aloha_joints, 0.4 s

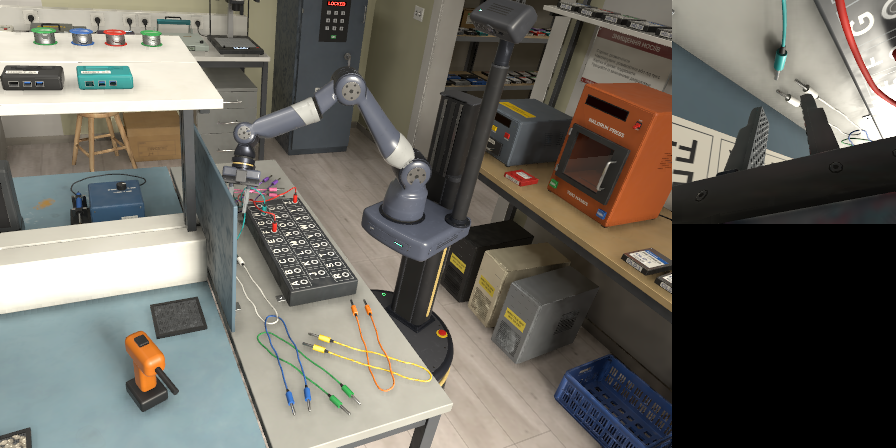R joints 35 48 66 35 62 78, 595 -234 113, 39 35 -85, -76 64 -9, 32. Torso joints 471. Base. Camera 1418 873 924, -65 -56 -52, -70 70 12
[0.608, 0.842, 1.160, 0.616, 1.080, 1.359, 0.29, 0.471, 0.000, 0.000, 0.000]

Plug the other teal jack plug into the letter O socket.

[0.618, 0.974, 1.116, 0.655, 1.078, 1.347, 0.29, 0.471, 0.000, 0.000, 0.000]
